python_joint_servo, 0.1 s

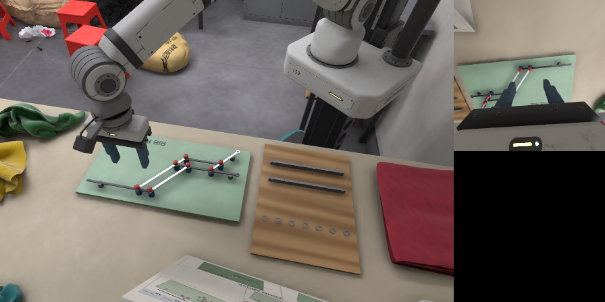R joints 2 57 57 0 65 -40, 770 -18 141, 1 0 -100, 62 -78 0, 58. Torso joints 525. Base. Camera 869 408 650, -42 -47 -77, -76 65 2
arm.servo_j([0.027, 0.992, 1.002, 0.004, 1.140, -0.701])
arm.gripper.move(0.058)
torso.move(0.525)
base.move(0.000, 0.000, 0.000)

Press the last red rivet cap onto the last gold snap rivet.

arm.servo_j([0.035, 0.874, 1.144, -0.007, 1.120, -0.710])
arm.gripper.move(0.093)
